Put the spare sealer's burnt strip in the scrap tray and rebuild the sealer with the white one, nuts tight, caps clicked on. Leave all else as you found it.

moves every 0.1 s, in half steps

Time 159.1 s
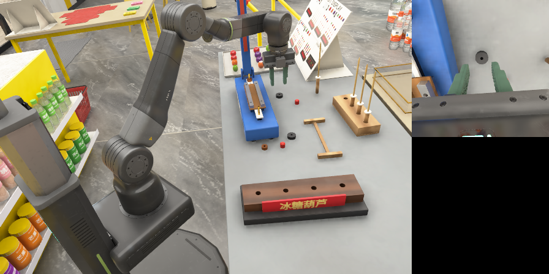C537 R548653522500600500600500503037e474565475

R501534499
R499514499
R499504499
hold
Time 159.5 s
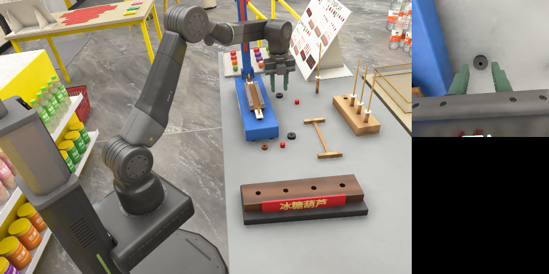C537 R549658522500600500600500503037e475567476

hold
R499512499
R499526499
R499532499
R499526499
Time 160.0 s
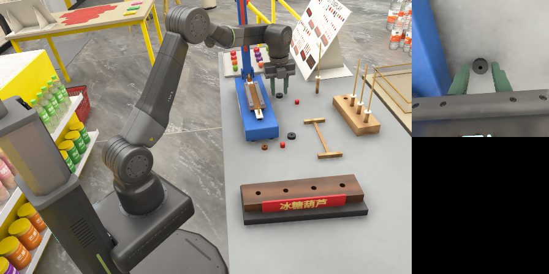C537 R549663522500600500600500503037e476568477

R499516499
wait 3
R499498499500500500463
hold
hold
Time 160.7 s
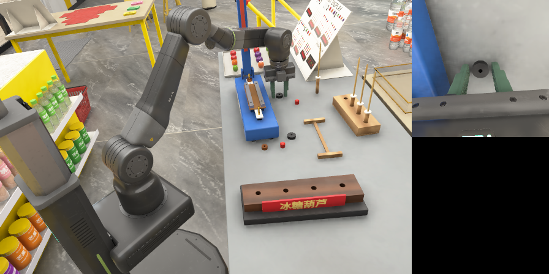C537 R549665522500600500600500503037e476569478

hold
hold
hold
R497492500
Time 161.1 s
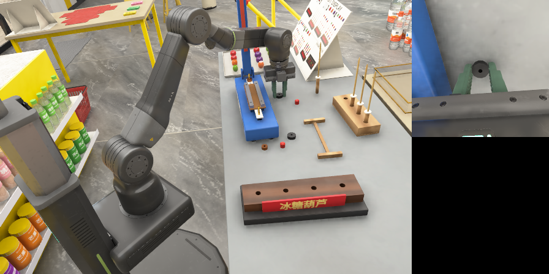C537 R549665522500600500600500503027e476569478

R497478500
R496462502500486500500
R493446502500464500500
R483436504503440500500
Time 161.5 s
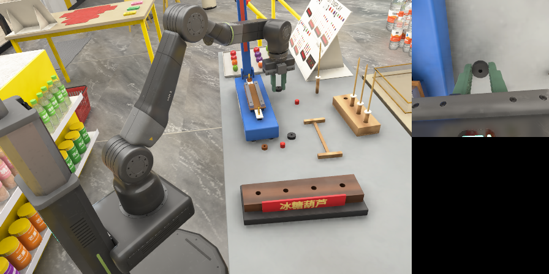C537 R548656522500600500598500521027e474566476

R475434507507420498500
R468436508508408497500
R462440509507404495500
R457444512504404496500
